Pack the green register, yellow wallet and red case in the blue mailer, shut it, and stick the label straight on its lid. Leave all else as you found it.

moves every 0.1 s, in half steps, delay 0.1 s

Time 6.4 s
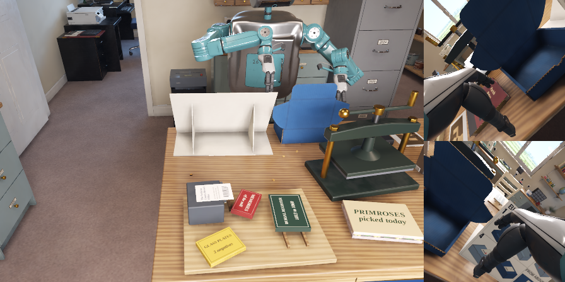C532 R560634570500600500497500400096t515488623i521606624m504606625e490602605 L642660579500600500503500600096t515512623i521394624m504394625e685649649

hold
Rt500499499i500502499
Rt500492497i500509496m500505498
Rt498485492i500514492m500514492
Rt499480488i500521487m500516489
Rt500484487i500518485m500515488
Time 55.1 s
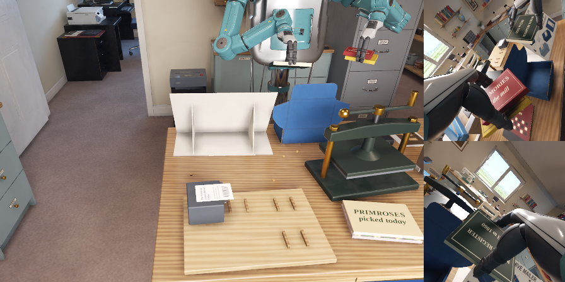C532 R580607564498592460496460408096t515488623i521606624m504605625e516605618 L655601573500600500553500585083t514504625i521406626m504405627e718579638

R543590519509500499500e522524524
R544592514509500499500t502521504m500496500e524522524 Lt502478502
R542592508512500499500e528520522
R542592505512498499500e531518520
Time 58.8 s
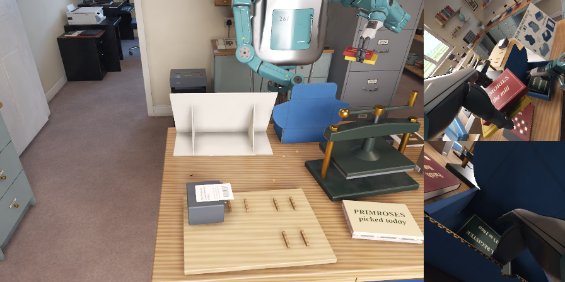C532 R602683563499597478497478403096t515485622i521608623m504608624e541616630 L655601573500600500553500585083t516504625i521406626m503405627e718579638

R500474500t500501500
R500454500t500502500
R500434500t500505502i500498501m500498501
R497424502500498500500t500509502i500493502m500493501e471494486
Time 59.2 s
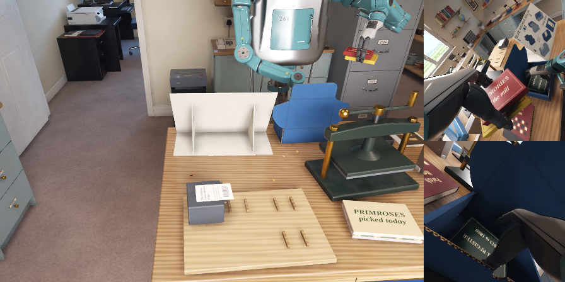C532 R602678564499597478497478403096t515485622i521608623m504608624e539616629 L655601573500600500553500585083t515504625i521406626m503405627e718579638

R493420505501496502500t500510502i500489502m500488501e466490482
R486418512501488504500t500509501i500491501m500488500
R480418516502478506500t500510500i500491500m500488500
R483434514503472508500t500513500i500488500m500488500
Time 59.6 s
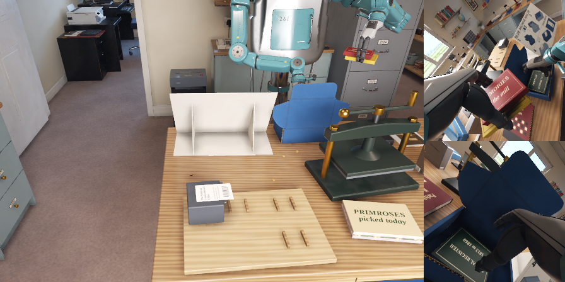C532 R600661565499597478501478403085t515496624i521597625m504597625e532614627 L655601573500600500553500585083t515504625i521406626m503405627e718580638

R493452507502468510500t500512500i500488500m500488500
R498464501502466510500t500513500i500488500m500488500
R502468499502464510500t500512500i500488500m500488500
R502468499504464509500t500509500i500495500m500495500e472468466
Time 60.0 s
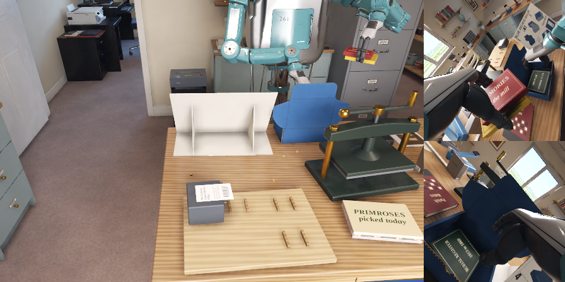C532 R598649567498598479525480405056t515511624i521583625m504581625e523610623 L655601573500600500553500585083t515504625i521406626m503405627e718580638

R500468500504466509500t500502500i500495500m500496500e473466465
R499468498502466510500t500502500i500497500
R500468500502466510500
R500468500504466509500t500501500
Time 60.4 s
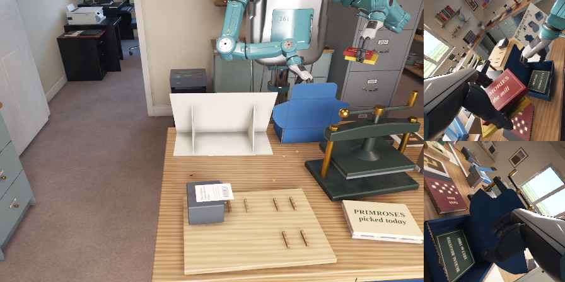C532 R598643567495598480549485414041t515518624i521574626m504574625e517604616 L655601573500600500553500585083t515504625i521406626m503405627e718580638

R499470498504466509500t500503500i500497500m500498500
R498470497504464509500t500501500i500499500m500499500
R495472496504464509500i500501500m500501500
R494476495504466509500m500501500
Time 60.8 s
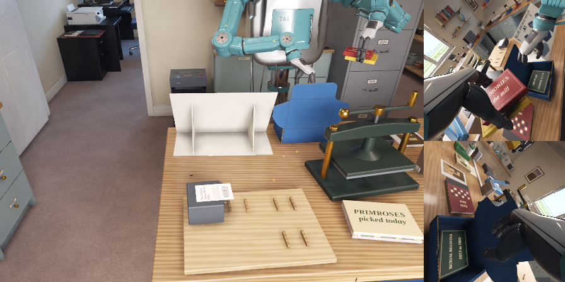C532 R598636567493598481571491430036t515521624i521572626m504572625e513597610 L655601573500600500553500585083t515504625i521406626m503405627e718580638

R494478495502466510500i500501500 L498500501
R493480493502466510500 L489510498500496500500
R490482492504464509500 L474524498500492500500
R486484490504464509500 L453546496500484500500t502478502
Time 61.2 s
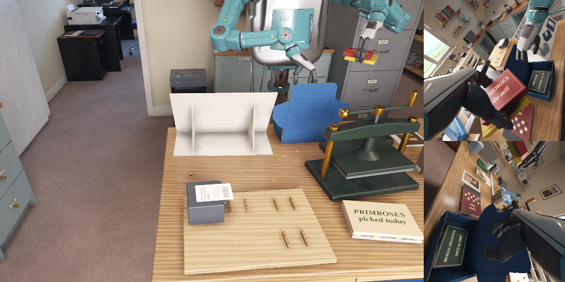C532 R596631566491598480586498450038t515520624i521574626m504574625e510589606 L654601572500600500552500585083t515504625i521406626m503405627e717580638

R485484489504466509500 L435564494500478500500
R485486489502466510500 L424574492500476500500
R484490487502466510500e496462483 L422574493500476500500
R481492487502466510500 L422576493499474498500
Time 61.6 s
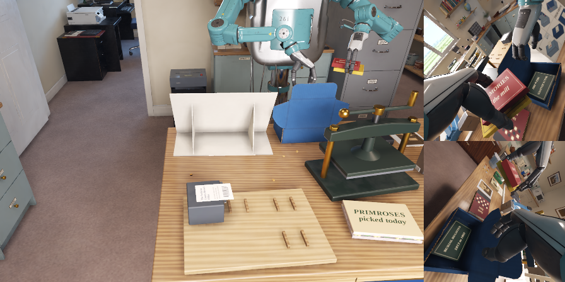C532 R593628563489597480596506474038t515520624i521574626m504574625e508581602 L642614571500600501540500592083t515504625i521406626m503405627e708590633

R480492485504466509500 L422576493499474498500
R479496483504464509500 L422576493498476501500
R477498482502464510500 L424576492498476501500
R476498483502464510500 L424576492500474500500
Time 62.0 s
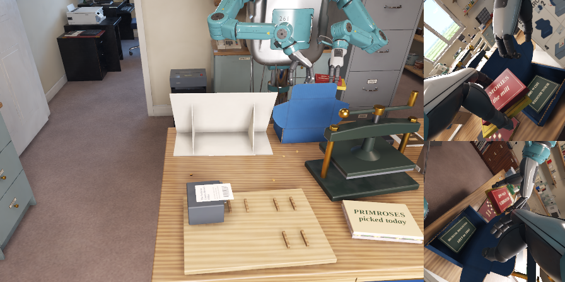C532 R589627560487597479599513499038t515520624i521574626m504574625e508575599 L626630570500600501522500598083t515504625i521406626m503405627e692602630

R476500483502466510500 L422576493499474498500
R475500481502466510500 L425574494497476499500
R475500481502464510500 L432566494498478501500
R475498481504464509500 L451550495500484500500
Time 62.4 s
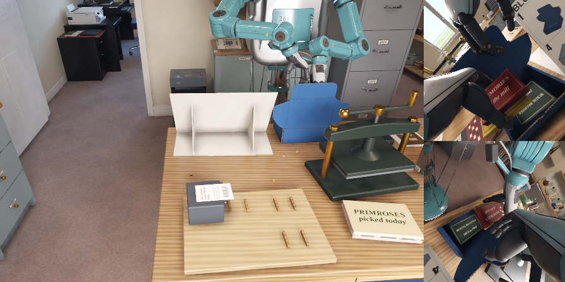C532 R584627556486596477595520525038t515520624i521574626m504574625e510573597 L609646568500600500504500600083t515504625i521406626m503405627e673611630

R476498480502466510500 L468532496500490500500
R476500480502466510500 L484516499498494501500
R475502481502464510500
R475500481502464510500 L501500502500500500500
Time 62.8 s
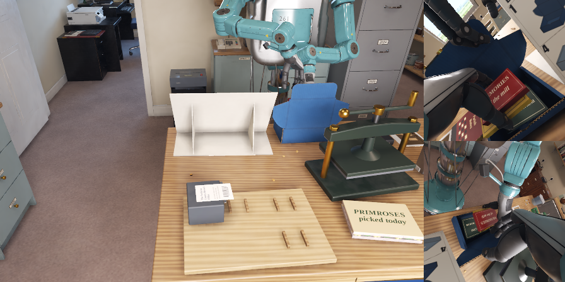C532 R578626552485596476584525548038t515520624i521574626m504574625e514570595 L602654567500600500495500600083t515504625i521406626m503405627e663613630

R476500483502468510500
R485500489501478509500
hold
hold
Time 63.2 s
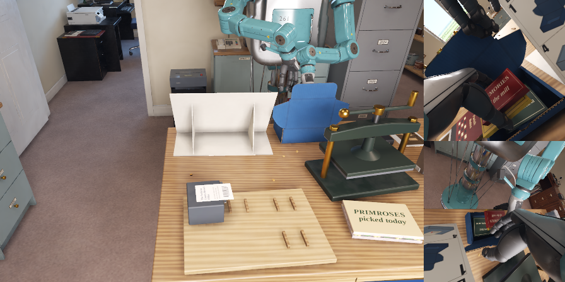C532 R574626549484595474569529566038t515520624i521574626m504574625e519568593 L602654567500600500495500600083t515504625i521406626m503405627e663613631

hold
L499510496
L499524491
L498544487e495500496
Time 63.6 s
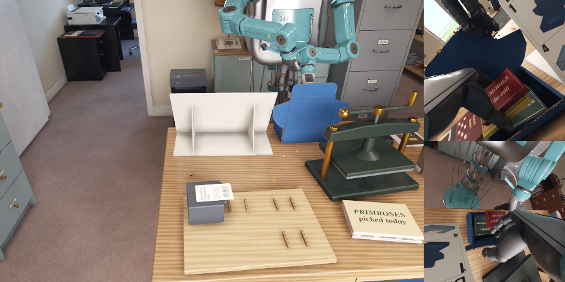C532 R574626548484595474568530567038t515520624i521574626m504574625e519568593 L602655567500600500495500600083t515504625i521406626m503405627e663613631

L499558484
L500566486
L500568493
L500570500
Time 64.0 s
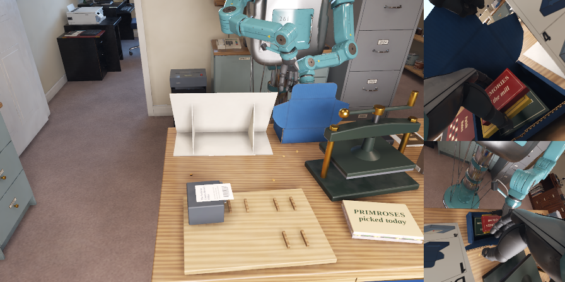C532 R574626548484595474568530567038t515520624i521574626m504574625e519568593 L601667564500600500495500600083t515504625i521406626m503405627e661613631

L499566503
L498550501
L500534500t500483502i500515501m500503500
L500518500t500495501i500505501m500501500
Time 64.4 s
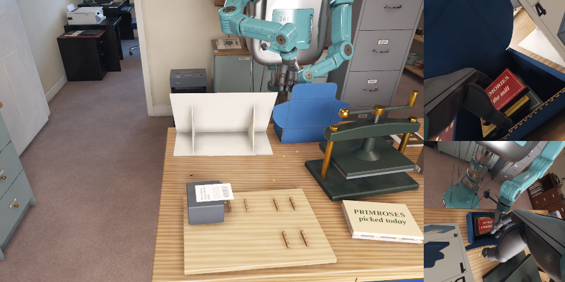C532 R574626548484595474568530566038t515520624i521574626m504574625e519568593 L601680564500600500495500600083t515504625i521406626m503405627e657614632

Lt500501500i500499500m500499500
Lt500501500i500499500m500498500
Li500499500
hold
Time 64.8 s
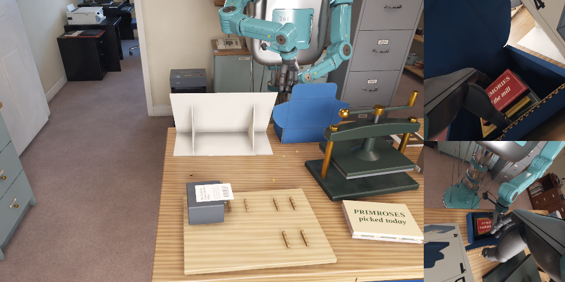C532 R574626548484595474568530566038t515520624i521574626m504574625e519568593 L601682564500600499495501600088t515506625i521404626m503404627e656615633

hold
hold
L502490499m500499501
L502474499m500498501e513496494
L502450499m500499500e520494491
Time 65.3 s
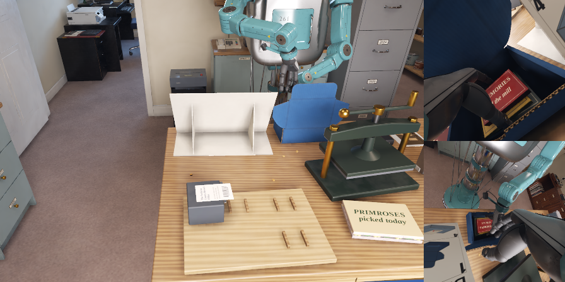C532 R574626548484595474568530566038t515520624i521574626m504574625e519568593 L601681564500600500495500600088t515506625i521403626m503403627e656615633

L501432502i500500499m501499498e523494491
L503420505502502499500t500494499i500505499m501504498e526494492
L507416510502506499500t500491500i500509500m501509499e530492491
L513418515501516497500t500491499i500511500m500511500e539488490
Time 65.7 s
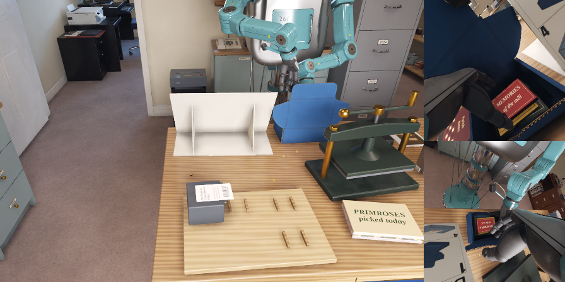C532 R574626548484595474568530566038t515520624i521574626m504574625e519568593 L602666565500600500496500600081t515502625i521407625m504404625e661614631

L518422519501524494500t500491500i500511500m500512500e545486488
L512438514503530493500t500490500i500510500m500512500
L503456505503534493500t500490500i500511500m500512500
L500464500503536493500t500491500i500505500m500505500
